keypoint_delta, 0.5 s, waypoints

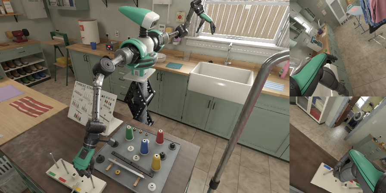R -249 682 412, 1 100 -1, -45 -1 -89, 1, tips 14 32 125, 16 53 126, 6 44 66, -10 40 58, -21 39 54. L 473 226 1304, 0 100 1, -91 0 42, 96, tips 15 12 123, 21 -106 124, 4 -106 125, -13 -107 122, -28 -104 102. Base. Camera 826, 0 53 85, 100 -1 0

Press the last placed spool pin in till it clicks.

R500500500505500511494500488t501494499i499513499m500500502r500500506l500500502 L500499501500500499500500499 B500500500
